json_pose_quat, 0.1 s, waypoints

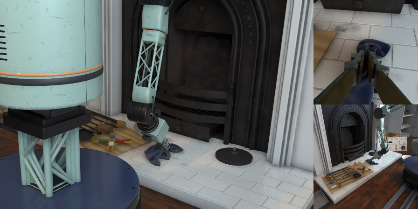R 752 116 83, 71 11 -70, 4 -99 -12, 9. Base. Camera -619 -772 794, 79 54 -30, 57 -82 3
{"arm": {"position": [0.752, 0.116, 0.083], "rotation": [0.063, -0.921, 0.005, -0.384], "gripper": 0.009}, "base": [0.000, 0.000, 0.000]}

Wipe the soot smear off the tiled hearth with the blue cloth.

{"arm": {"position": [0.753, 0.116, 0.077], "rotation": [0.061, -0.921, 0.003, -0.384], "gripper": 0.006}, "base": [0.000, 0.000, -0.001]}
